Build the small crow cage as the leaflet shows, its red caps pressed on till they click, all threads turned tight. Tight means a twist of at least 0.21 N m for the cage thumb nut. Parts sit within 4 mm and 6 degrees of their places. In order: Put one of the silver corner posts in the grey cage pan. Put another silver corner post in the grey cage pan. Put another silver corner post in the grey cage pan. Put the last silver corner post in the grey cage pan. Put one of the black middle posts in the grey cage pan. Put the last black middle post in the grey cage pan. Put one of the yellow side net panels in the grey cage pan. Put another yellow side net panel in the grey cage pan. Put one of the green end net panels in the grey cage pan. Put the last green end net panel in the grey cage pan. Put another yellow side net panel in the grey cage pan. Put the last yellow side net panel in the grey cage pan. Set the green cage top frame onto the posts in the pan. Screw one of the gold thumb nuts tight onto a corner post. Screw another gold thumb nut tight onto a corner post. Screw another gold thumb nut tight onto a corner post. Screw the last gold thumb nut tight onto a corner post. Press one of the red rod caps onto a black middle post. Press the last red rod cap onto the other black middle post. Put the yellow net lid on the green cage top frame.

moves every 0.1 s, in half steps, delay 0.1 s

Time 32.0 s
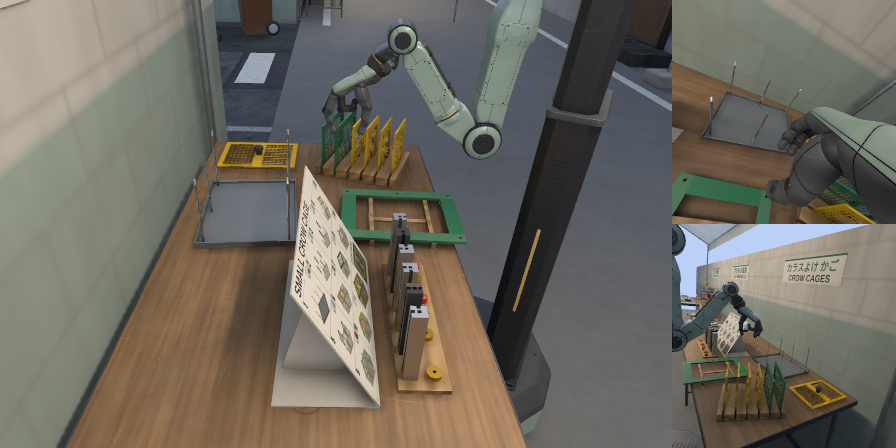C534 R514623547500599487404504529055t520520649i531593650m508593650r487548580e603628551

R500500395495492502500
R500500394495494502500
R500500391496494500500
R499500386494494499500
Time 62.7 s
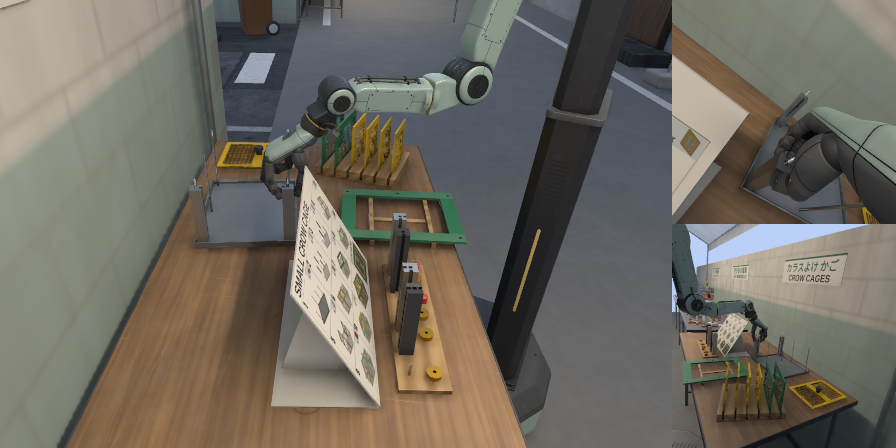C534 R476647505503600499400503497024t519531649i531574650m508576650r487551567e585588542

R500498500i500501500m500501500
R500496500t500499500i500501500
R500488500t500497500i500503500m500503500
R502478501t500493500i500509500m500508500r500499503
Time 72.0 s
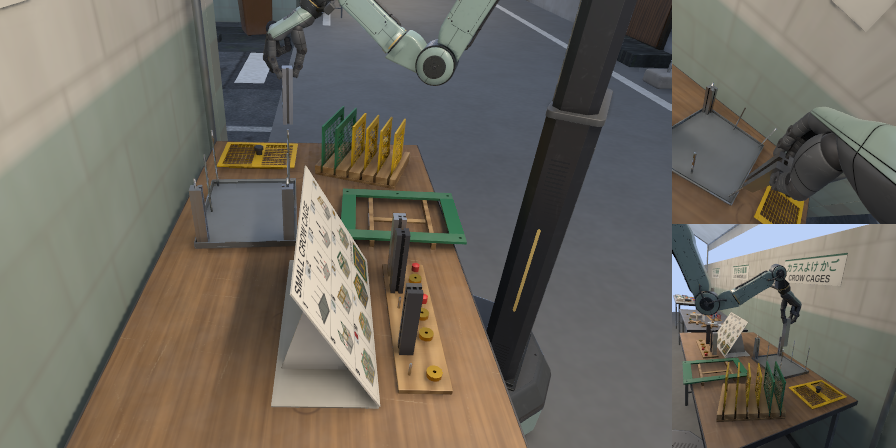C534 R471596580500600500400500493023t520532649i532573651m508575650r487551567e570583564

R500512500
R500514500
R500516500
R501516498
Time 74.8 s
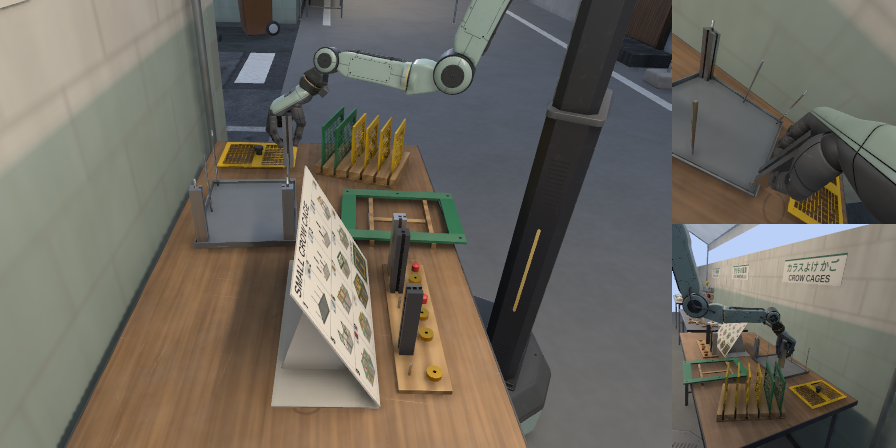C534 R470647580501600499400501499023t521532649i532573651m508574649r487551567e581587559

hold
hold
R502502501497500501500t501518495i498491497m499494498
R502506501495498502500t500515496i498492497m499495499
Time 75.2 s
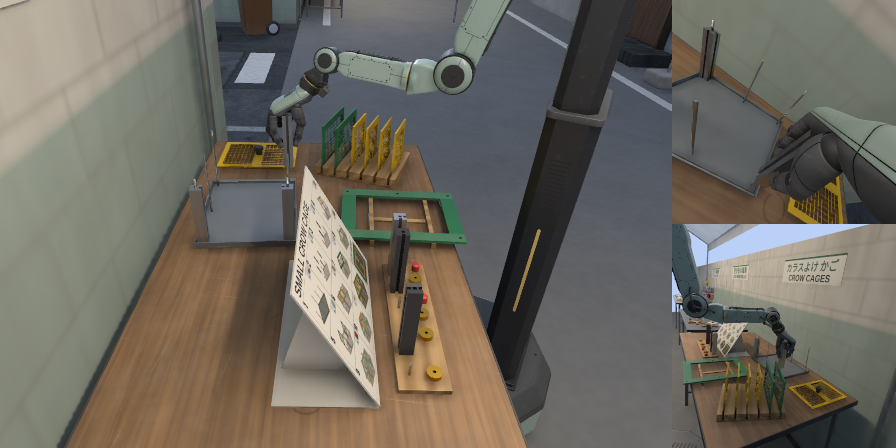C534 R470647580501600499400501499023t520532649i532573651m508574649r487551567e581587559

R501510503490498502500t500514497m500496499
R501512503487498500500t500512497i498493498
R500514504485498499500m500497499
R500514504482498500500t500511497
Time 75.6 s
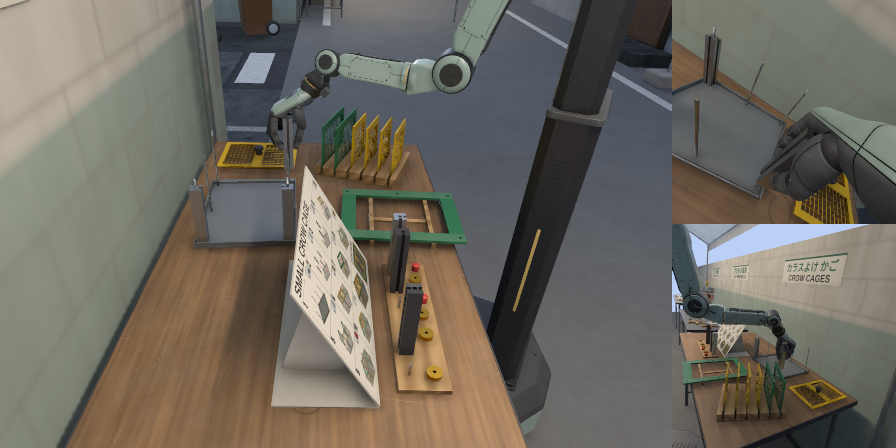C534 R470649580500600491400500498023t520532649i531573651m508575650r487551567e581587561

R502516505480498499500i499493498
R501516507480498499500t500510498
R500516504482500500500
R500516504485500499500
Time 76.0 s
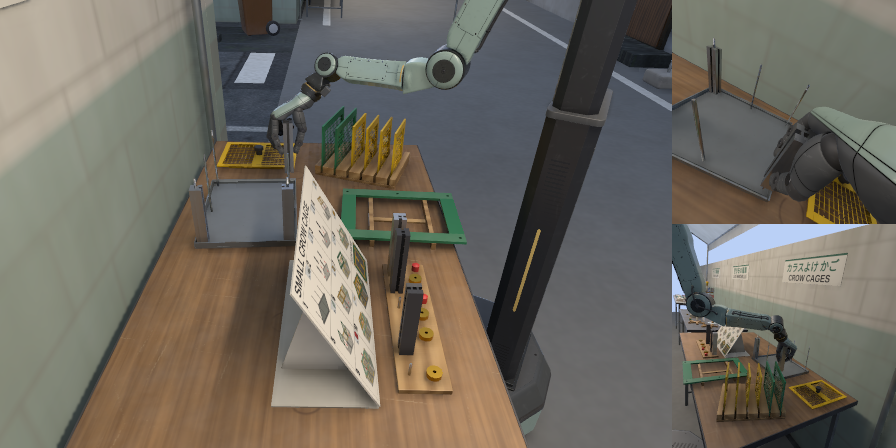C534 R470653580501597477400500496024t520532649i531573651m508575650r487551567e578585564

R500516504485500499500t500510498i499494498
R500518504487500500500
R501520503491500500500
R501520503494500499500
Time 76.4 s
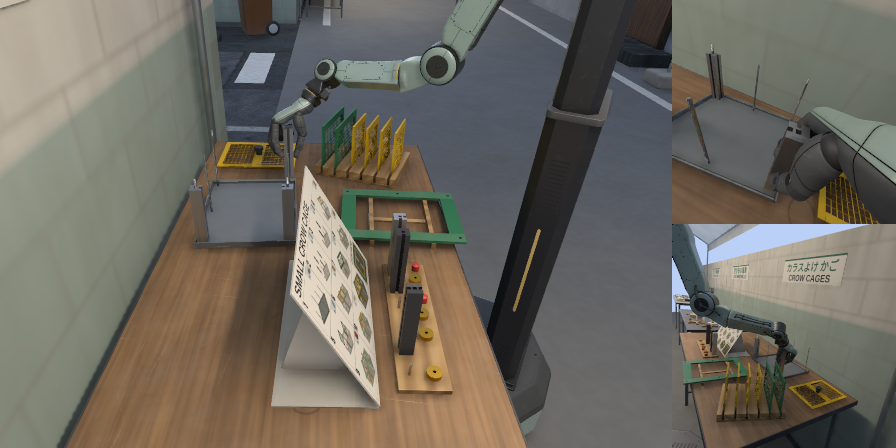C534 R470657581501594467400500496024t519531649i532573651m508575650r487551567e575584568

R502522501
R500524500
R500522500
R500516500
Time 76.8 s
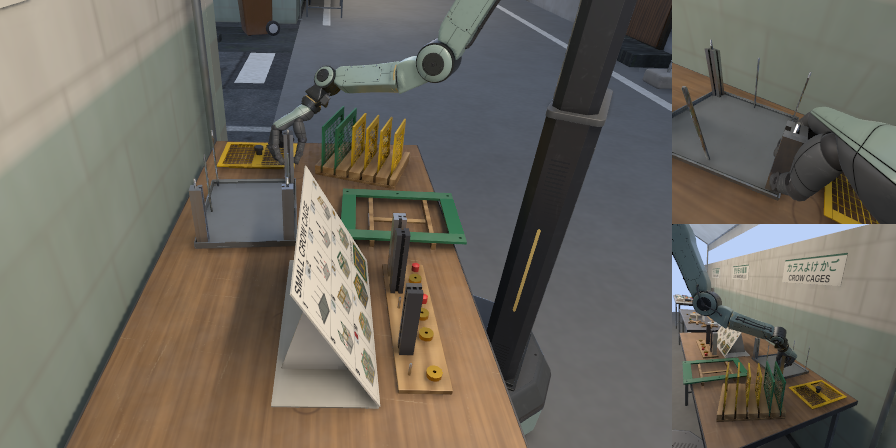C534 R470662581502594465400500496024t519532649i532573651m508575650r487551567e572583569

R500512500
R502510501
hold
hold
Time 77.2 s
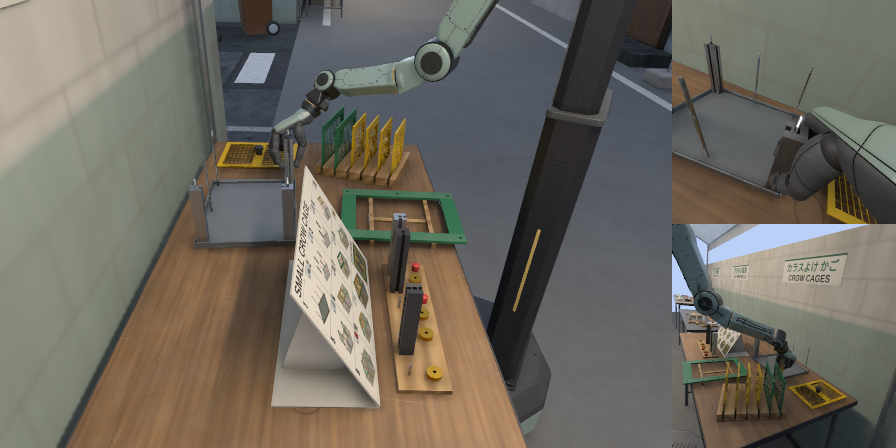C534 R470665581501594465400500496024t519532649i532573651m508575650r487551567e571582570

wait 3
Rt500505499i499497499m500499500
R500498500t499500500i500499500m500499500
Rt500499500i500501500m500501500
hold
Rt500499500i500501500m500501500
R500498500t500499500i500501500m500501500
R500488500t500495500i500505500m500505500r500500501
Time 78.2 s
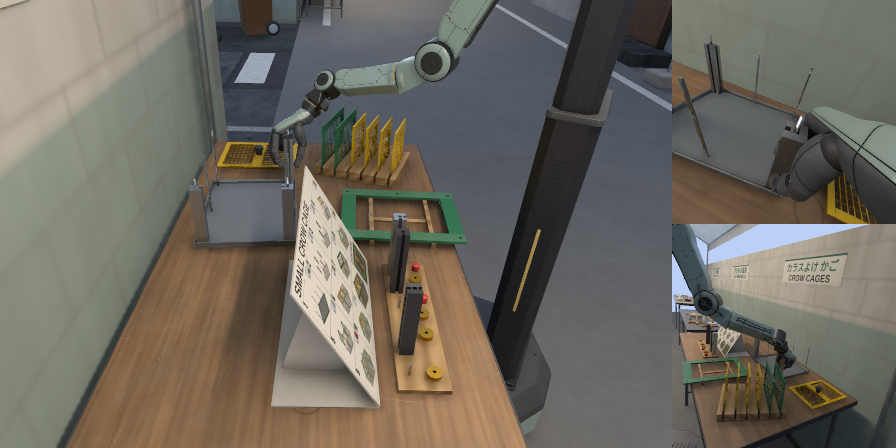C534 R470664581501594465400500496028t519530649i532575651m508577650r487551567e571582570

R500474500t500493500i499511500m500509500r500498506
R501454498t500491500i499513499m500511500
R501432498t500491500i499513499m500511500r500499506
R500418500m500508500r500499506
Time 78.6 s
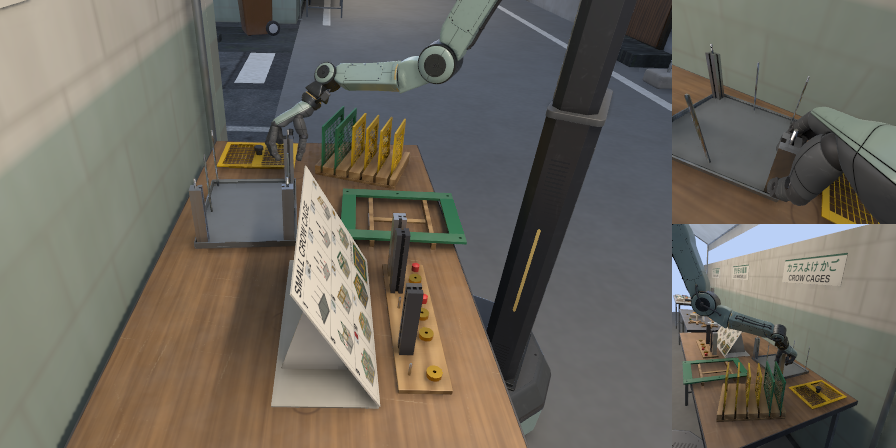C534 R470657581501594465400500496046t519522649i531587650m508587650r487549573e573583569

R500412500t500497500i500505500r500499506
R503414495t501500500
R509420486t500501500
R524438465503500499500
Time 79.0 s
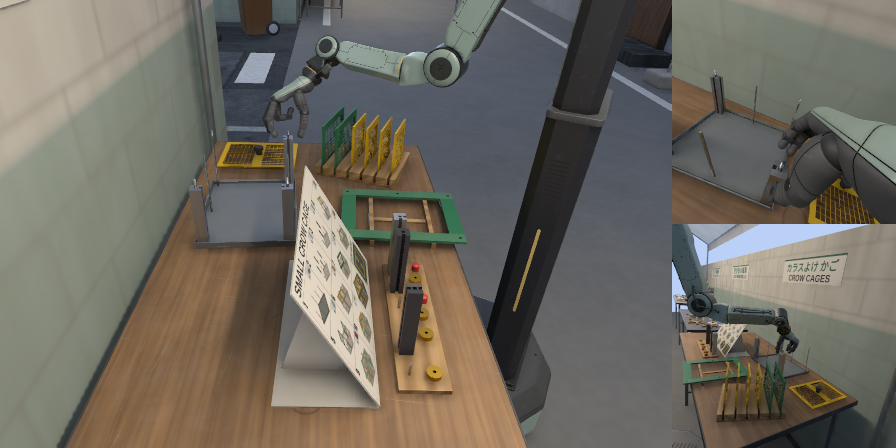C534 R471638580501594465400500497057t519518649i531594650m508593650r487548579e577585567

R538456440505500498500
R554478415507500499500
R565492398509500500500
R571500390509500500500
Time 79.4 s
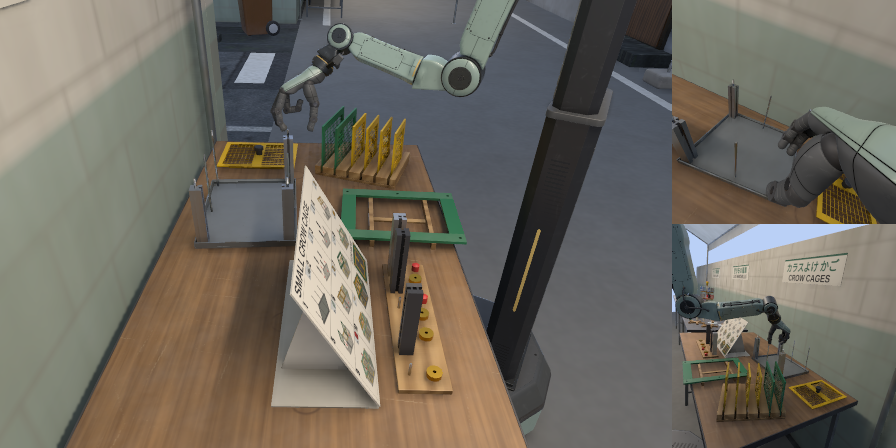C534 R481629566501596470400500497056t519518649i531594650m508593650r487548579e587588559

R571502390507500499500
R568502395507500499500
R566500401507500499500
R561500407507500499500
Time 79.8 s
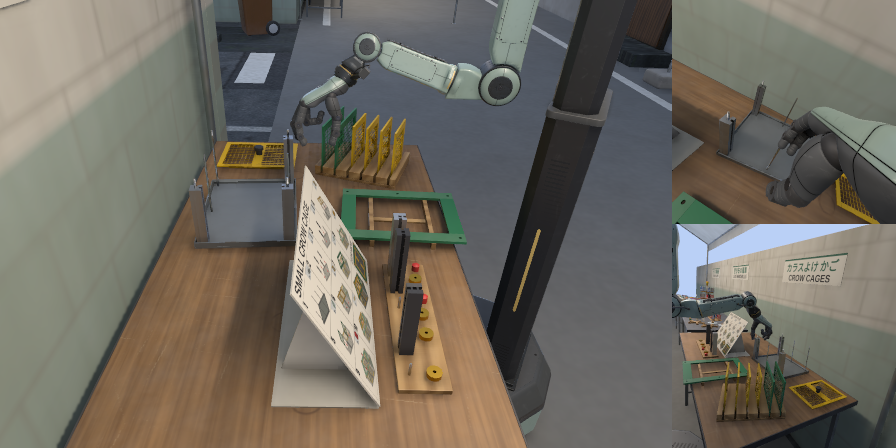C534 R496629542501597478400500498056t519518649i531594650m508593650r487548579e607591551

R555500413507500499500
R552500421506500501500
R550502424504500500500
R549502426504500500500
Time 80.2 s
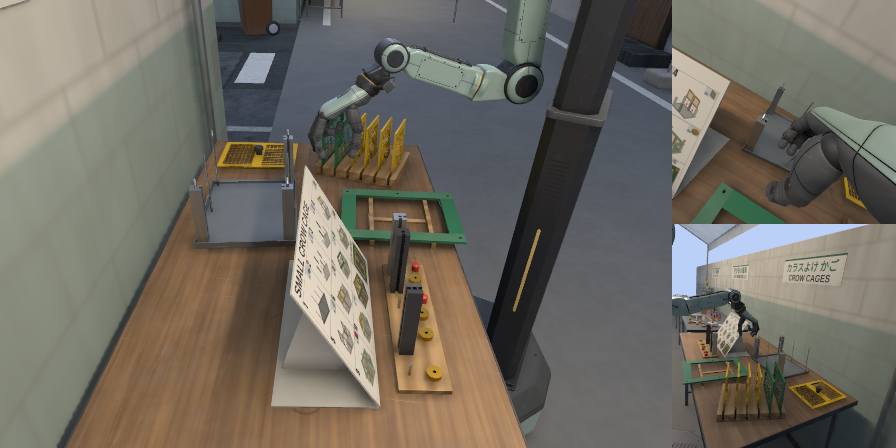C534 R508629524500599484400500499056t519518649i531594650m508593650r487548579e620590553

R546500427504500500500
R546502429505500498500
R546502429505500498500
R546502429505500498500
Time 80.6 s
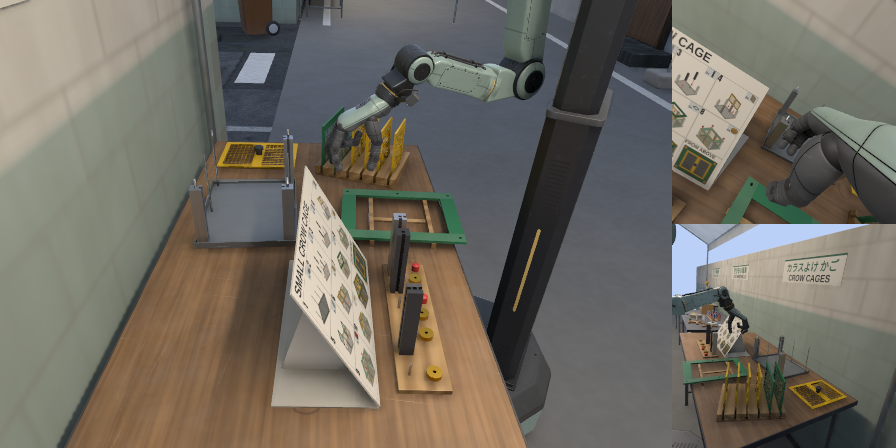C534 R519630508500599489400500500056t519518649i531594650m508593650r487548579e623589559

R546502429505500498500
R546504429505500498500
R548506428505500498500
R551506422505500498500
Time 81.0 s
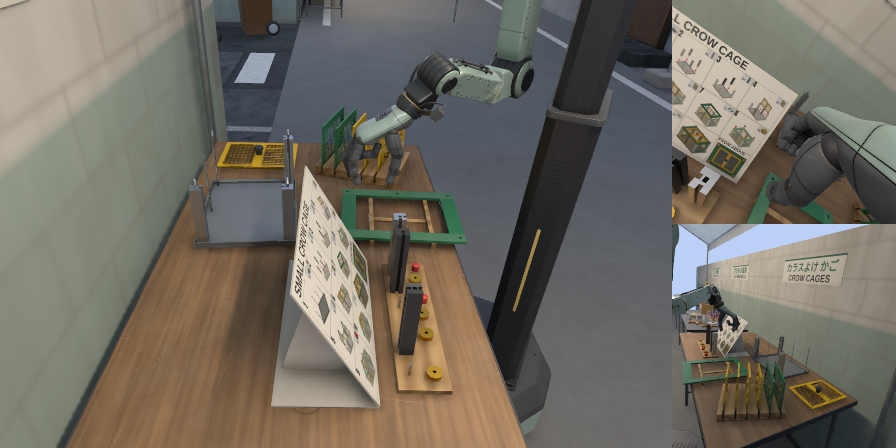C534 R529630492500600494400500500056t519518649i531594650m508593650r487548579e618589562

R551506418505498498500
R546512427507500499500
R538518440505500498500
R525518461
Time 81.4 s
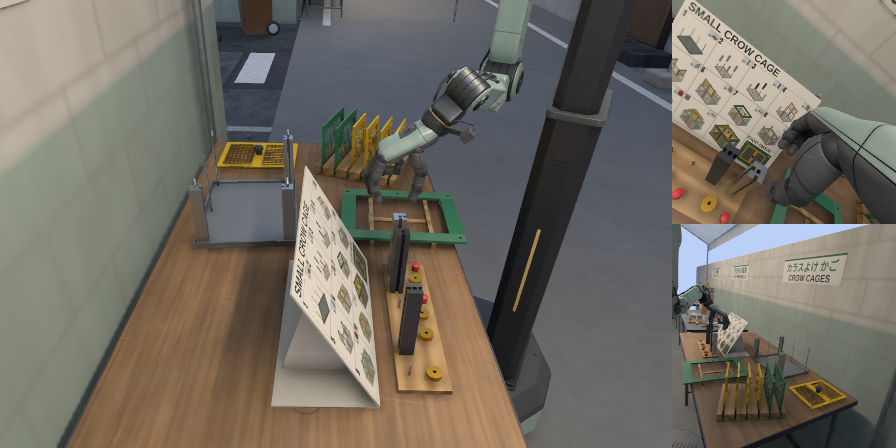C534 R540632476499600499400499501056t519518649i531594650m508593650r487548579e610590557

R512516484501500498500
R504510497
hold
hold
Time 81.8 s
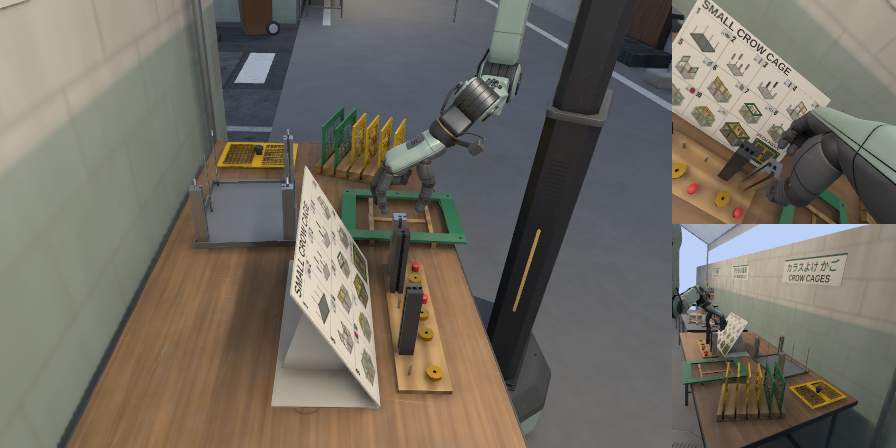C534 R542635472500600500400500501056t519518649i531594650m508593650r487548579e609590554

hold
hold
hold
hold
R499506502t500503500i500498500m500497500
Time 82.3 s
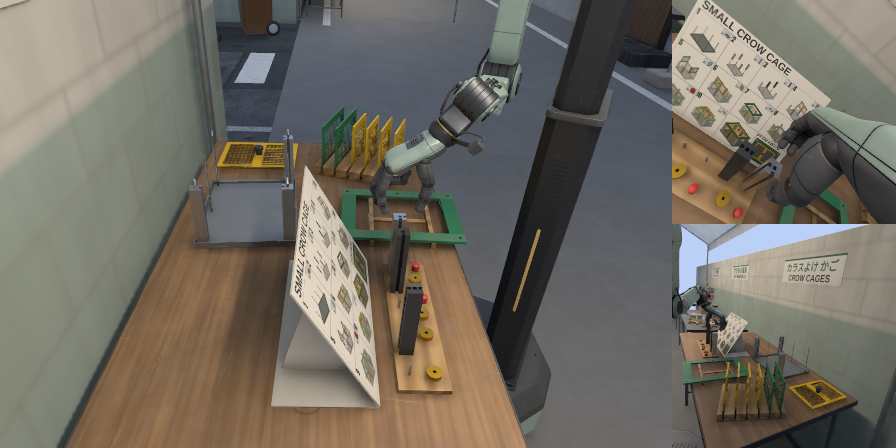C534 R542635472500600500400500501056t519518649i531594650m508593650r487548579e609590554

R499514502t500506500i500495500m500495500
R500524500i500495500m500495500
R500532500t500505500i500495500m500495500
R500534500t500505500i500495500m500494500
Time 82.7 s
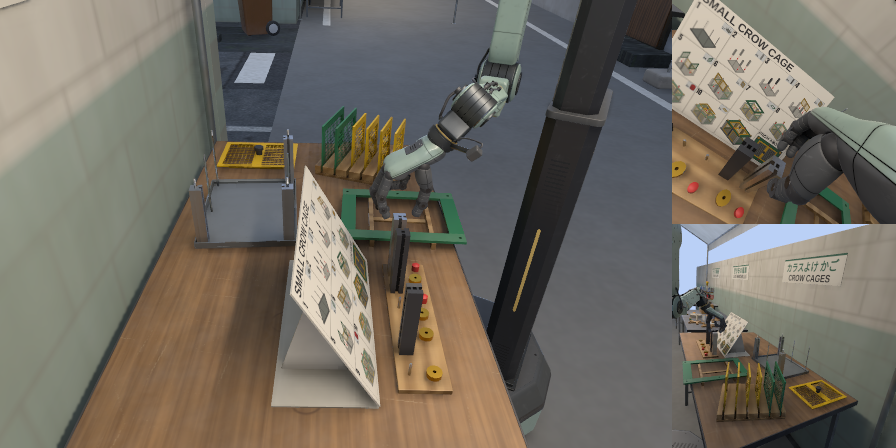C534 R542639472500600500400500501046t519524649i531589650m508588650r487548579e609590554

R499532502t500505500i500495500m500494500
R500522500t500505500i500495500m500494500
R500514500t500505500i500495500m500494500
Rt500505500i500495500m500494500
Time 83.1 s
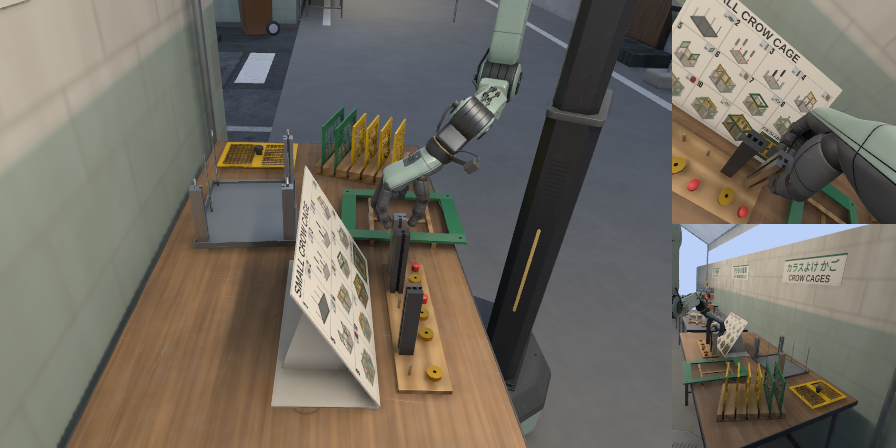C534 R542645473500600500400500501034t519529649i531583650m508581650r487548579e609590554

Rt500505500i500495500m500494500
Rt500506500i500495500m500494500
Rt500501500i500495500m500499500
Rt500503499i500499500m500498499
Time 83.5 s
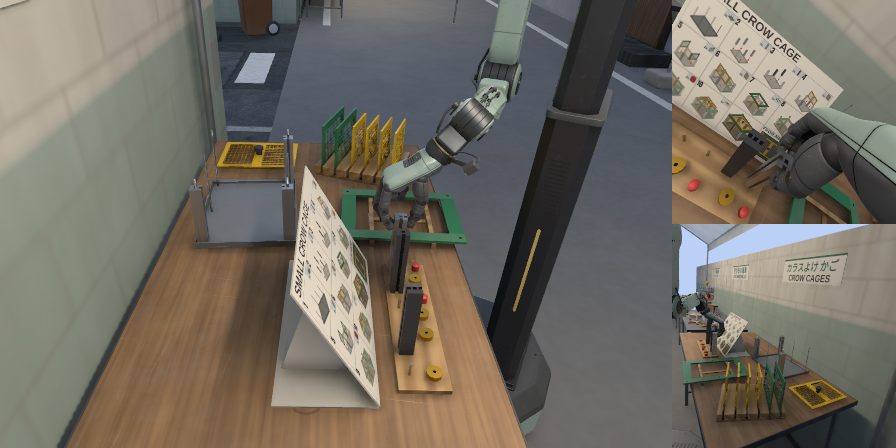C534 R542646473500600500400500501025t520533650i531577650m508576651r487548579e609590554

R500498500t500510497i500497498m500495497r500500499
R500488500t501518495i499494498m500491497r500500496
R500472500t502522493i499491497m499489495
R500450500t502521494m499489496r500500496
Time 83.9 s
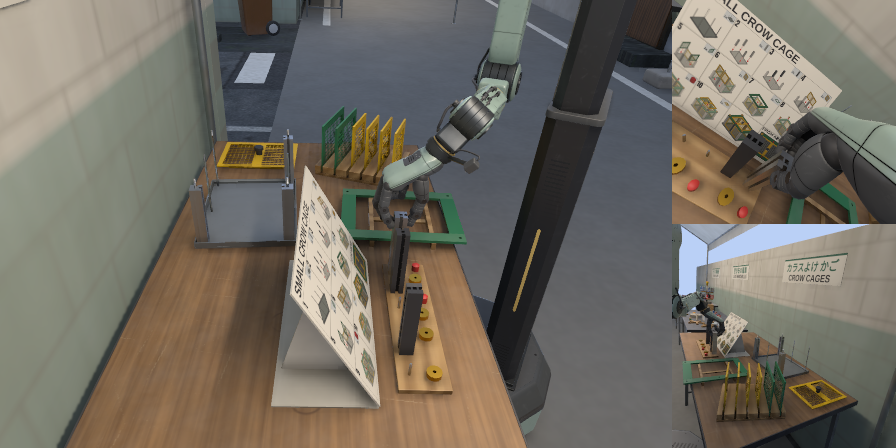C534 R542644473500600500400500501023t520534649i531577650m509576650r487549577e609590554

R497432501r500500497
R488426510r500500497
R473428523r500501497
R450436540500498500500
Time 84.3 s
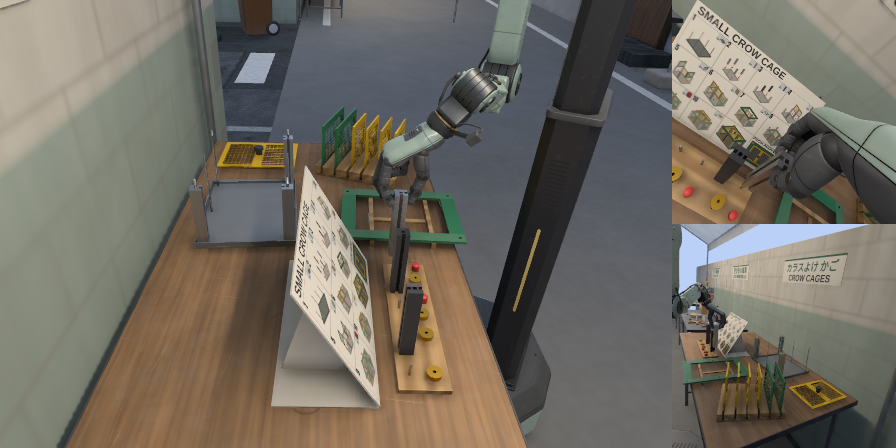C534 R540629474500600500400500501022t520535649i531576650m508576650r487549573e609590554

R430448557r500501497
R419456567500498500500
R414460572r500501497
R412462571501498503500
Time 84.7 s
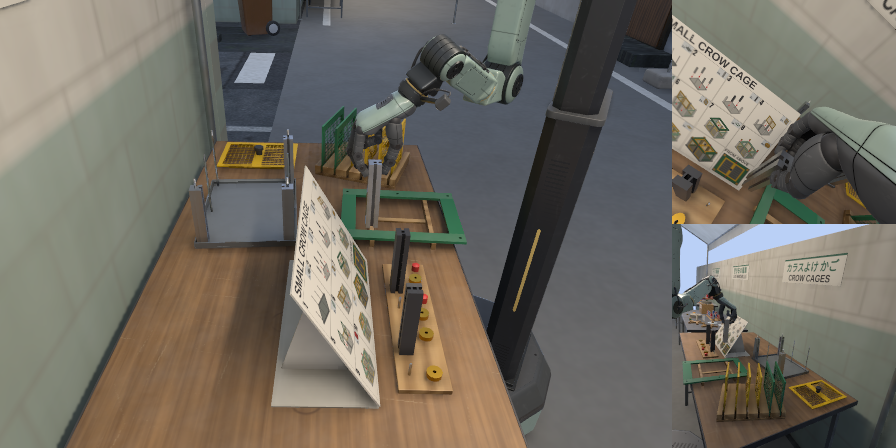C534 R525618487501600499400501499022t520535649i531576650m508576650r487550570e609591552

R412462571
R409462574r500501499
R406460575
R407460577501498503500
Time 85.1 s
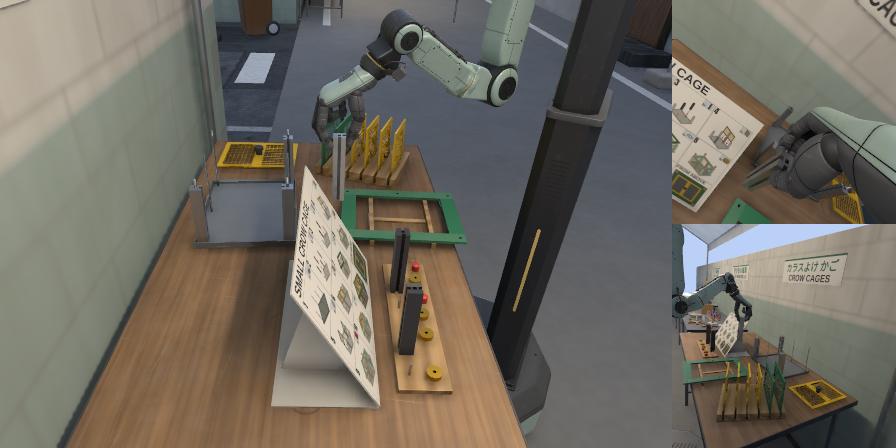C534 R505610503501600499400501498022t520535649i531576650m508576650r487551568e603590548

R407460577
R408460575502498501500
R408460575
R408460575
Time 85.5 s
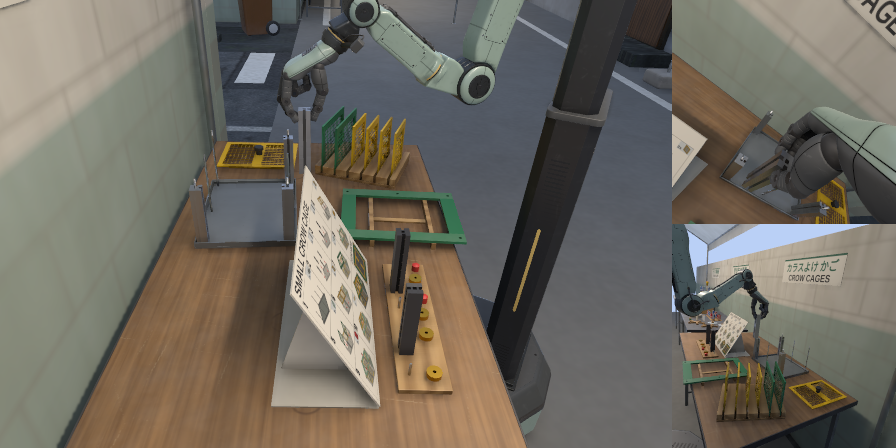C534 R484601520501600500400501496022t520535649i531576650m508576650r487551567e588588545

R408460575501498503500
R408460575
R408460575
R408460575
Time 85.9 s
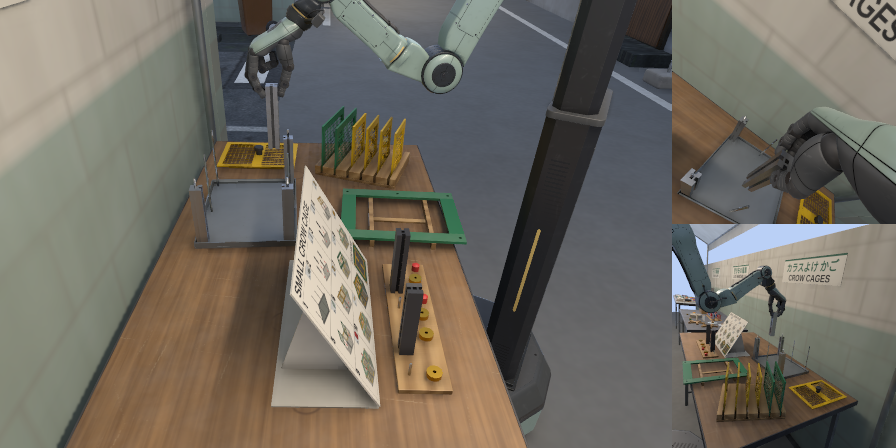C534 R464593537500600500400500495022t520535649i531576650m508576650r487551567e568583548

R408460575500498500500
R408458575
R408458575501500503500
R408460575501500503500
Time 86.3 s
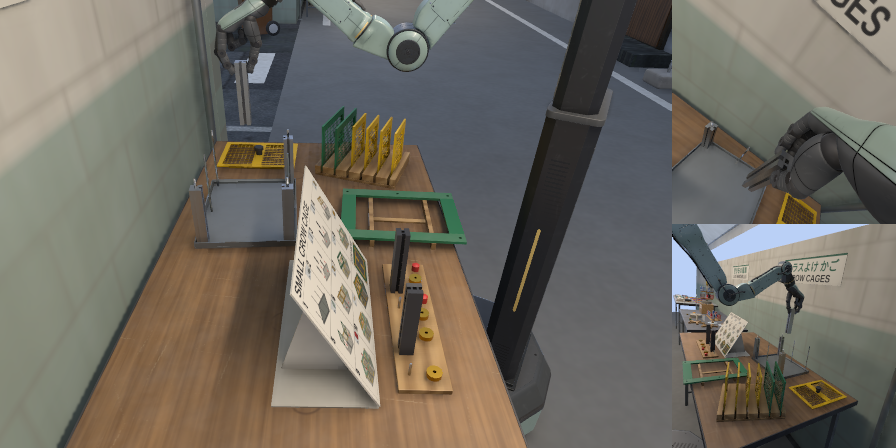C534 R443584554501600499400501493022t520535649i531576650m508576650r487551567e548572555

R410460572501496503500
R414462567
R423466563
R442474545
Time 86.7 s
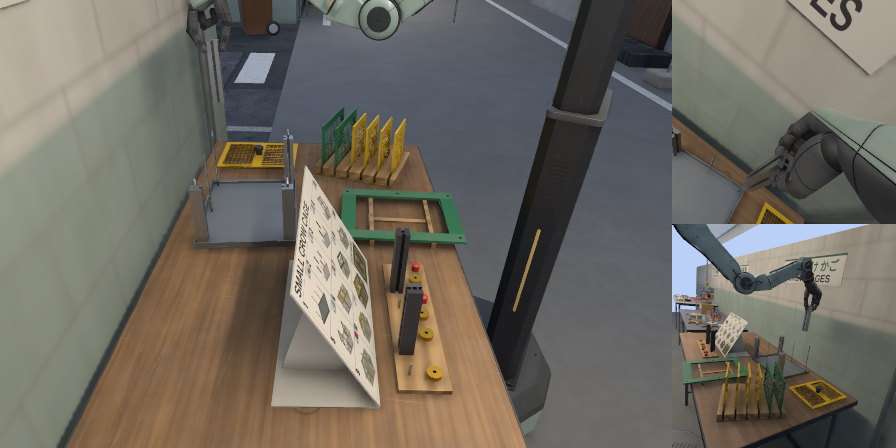C534 R424576570501600500400501491022t520535649i531576650m508576650r487551567e532556564

R463482526
R483492512
R495496502
hold
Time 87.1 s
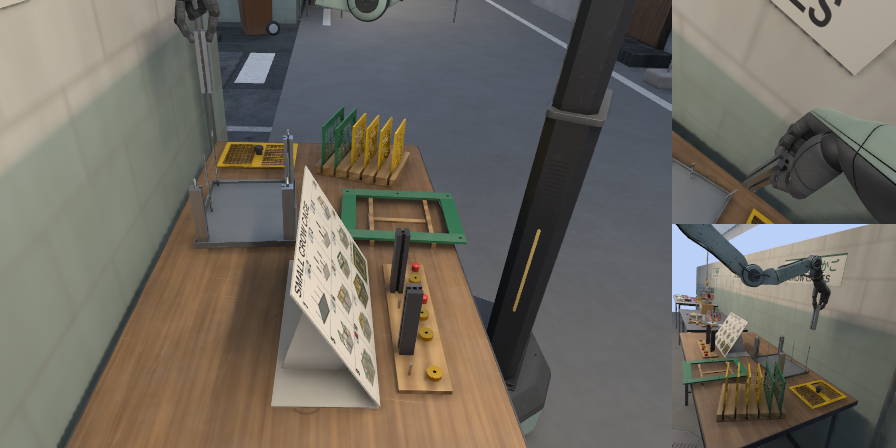C534 R416573576500600500400500492022t520535649i531576650m508576650r487551567e525546568

hold
hold
hold
R501502498
R501512498e500512500
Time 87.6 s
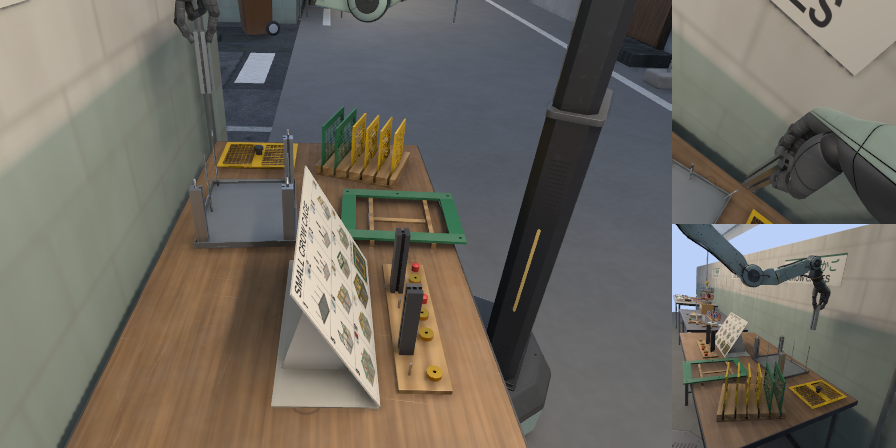C534 R416573576500600500400500492022t520535649i531576650m508576650r487551567e525546568

R500526500e500528500
R500542500e500540500
R499550502e502544501
R500546500e502542501
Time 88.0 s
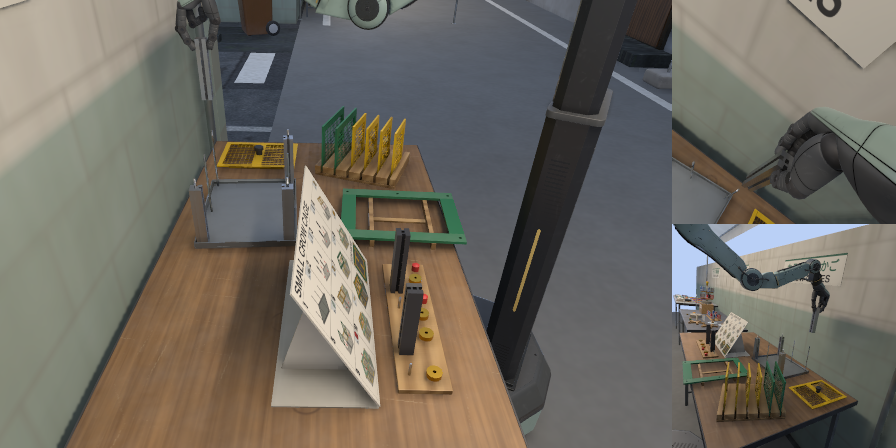C534 R416579576500600500400500492022t520535649i531576650m508576650r487551567e525552568

R500538500e500540500
R500534500e500540500
R502538501e500542500
R502538501e500542500
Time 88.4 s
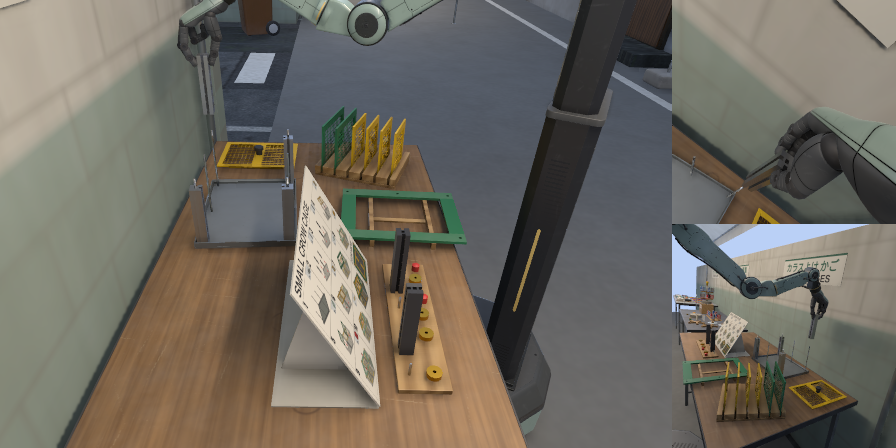C534 R416589576500600500400500492022t520535649i531576650m508576650r487551567e525561568

R500532500e497538501
R500514500e497524501
hold
hold
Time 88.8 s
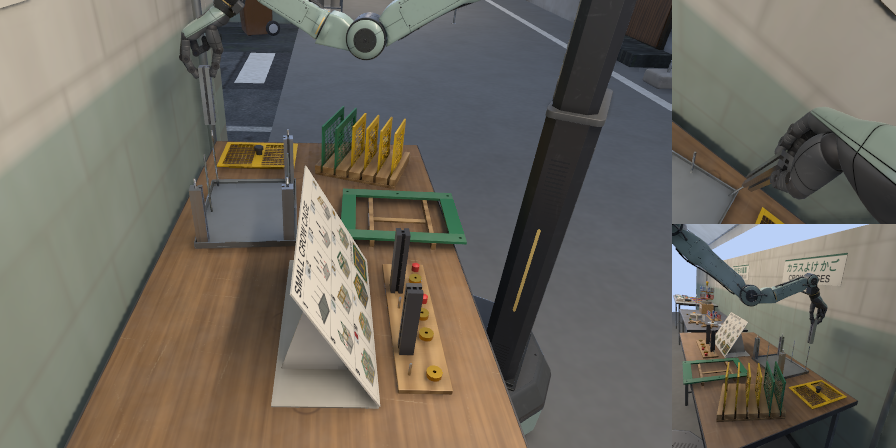C534 R416595576500600500400500492022t520535649i531576650m508576650r487551567e525569568

hold
hold
R500502500
hold
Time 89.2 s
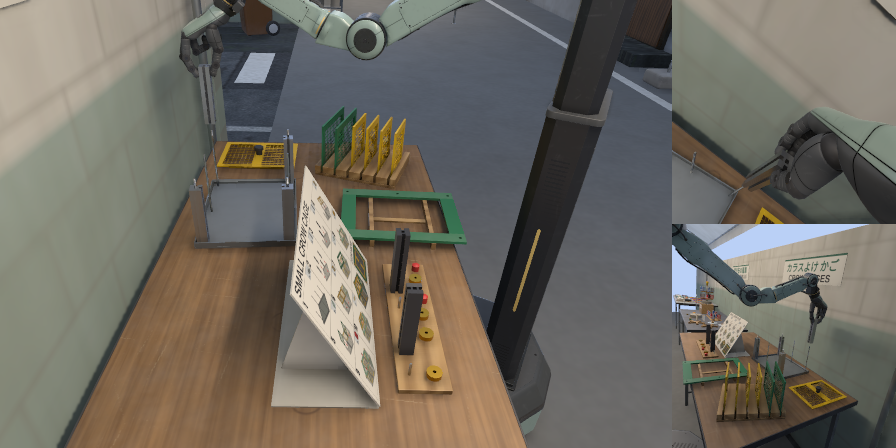C534 R416595576500600500400500492022t520535649i531576650m508576650r487551567e525569568

hold
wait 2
R500500500t502519495m500488495
R499504502
R498508504
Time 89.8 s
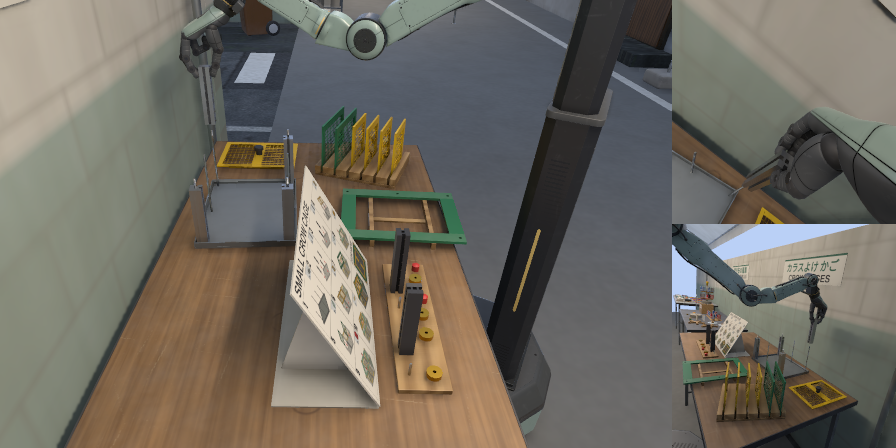C534 R416595576500600500400500492022t520535649i531576650m508576650r487551567e525569568

R499512502
R500514500
R500516500
R500514500
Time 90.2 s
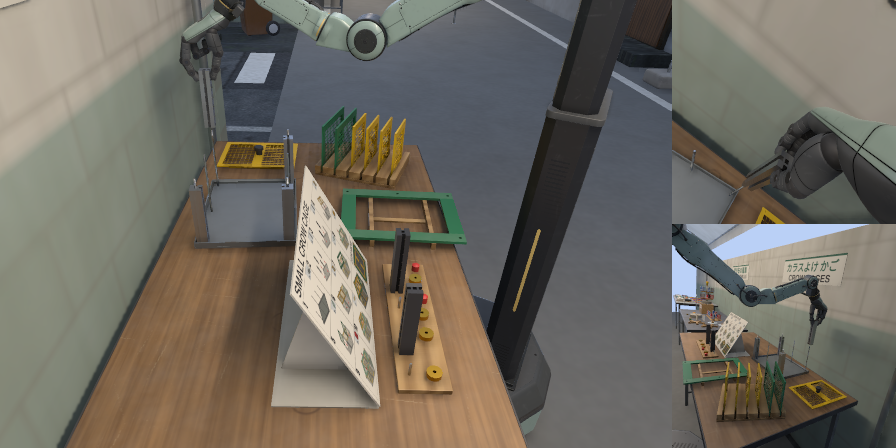C534 R416598576500600500400500492022t520535649i531576650m509576650r487551567e525569568

R500514500
R500514500
R502516501
R502514501
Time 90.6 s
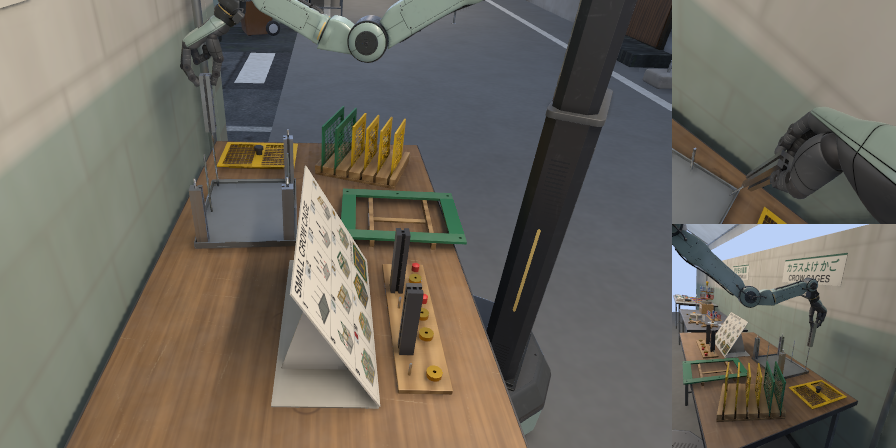C534 R416602576500600500400500492022t520535649i531576650m509576650r487551567e526570568

R500508500
hold
hold
hold
R501506498
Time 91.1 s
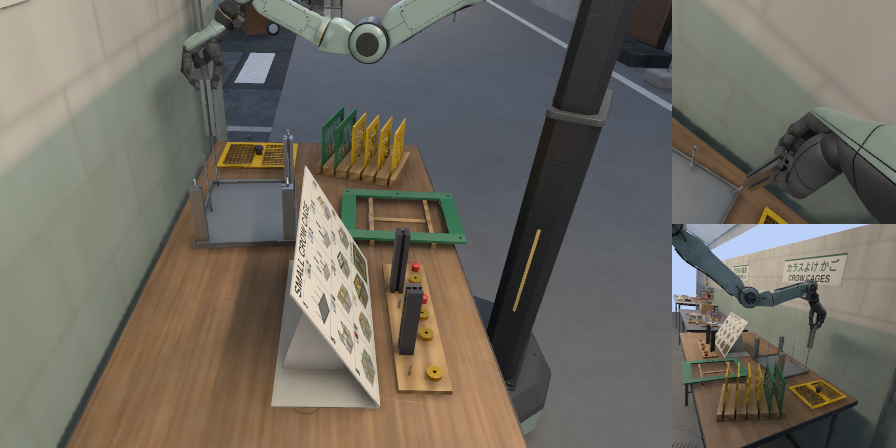C534 R416604576500600500400500492022t520535649i531576650m509576650r487551567e526571568

R501518498503500499500
R502536496
R500550496
R501560498
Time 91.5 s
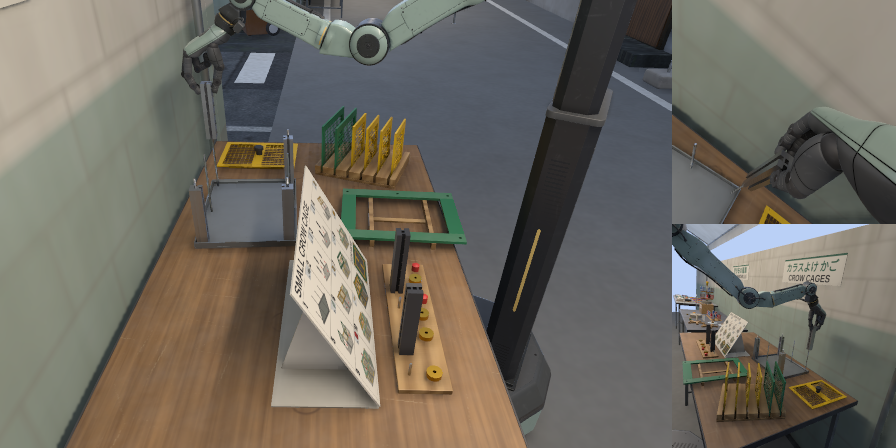C534 R416608576501600501400501492022t520535649i531576650m509576650r487551567e527572567

R500564500
R502568501
R500568500
R500568500
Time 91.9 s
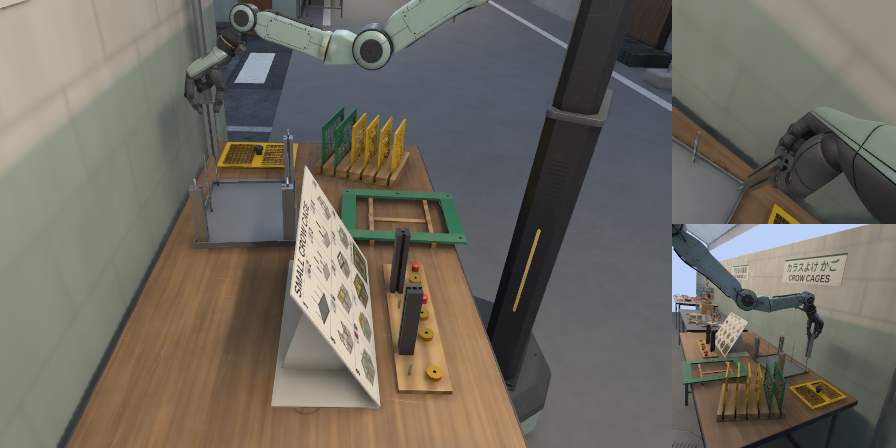C534 R416622576501600501400501492022t520535649i531576650m509576650r487551567e529575566

R500568500
R502566501
R502560501
R500548500
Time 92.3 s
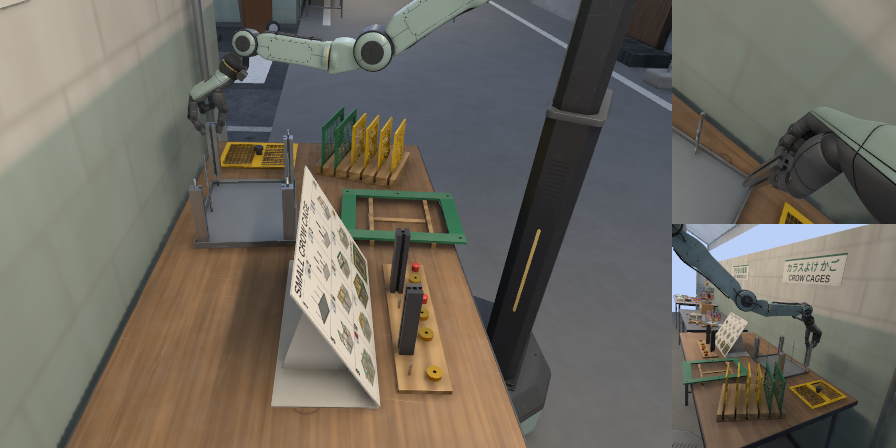C534 R416638576501600501400501492022t520535649i531576650m509576650r487551567e530575566

R500534500
R500520500
R500510500
R500504500
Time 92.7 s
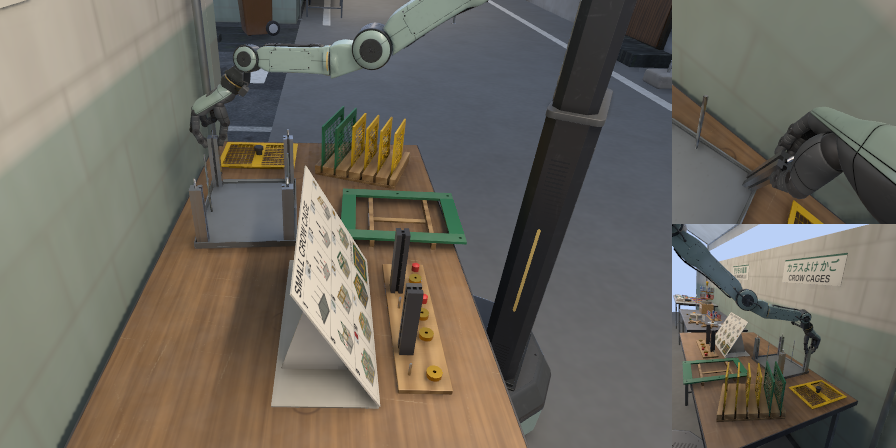C534 R416646576501600501400501492022t520535649i531576650m509576650r487551567e529574566

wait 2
Rt501510498i499496499m499494498
R500498500t500501500i500499500m500499500
Rt500499500i500501500m500501500
Ri500501500
Rt500500499i500501500m500501500
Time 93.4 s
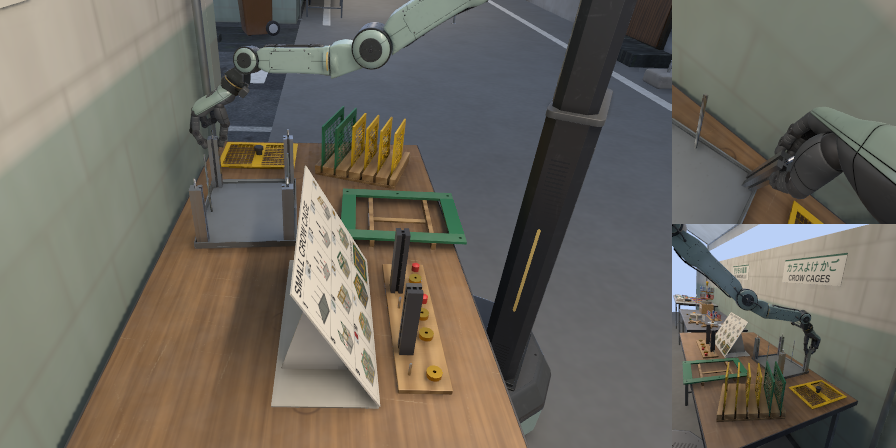C534 R416647576500600501400501492025t520533649i531577650m509577651r487551567e529574566

R500496500t500499500i500501500m500501500
R500488500t500496500i500505500m500505500r500500501
R502478501t500492500i500509500m500510499r500498506
R503458499t500491500i500511500m499511499
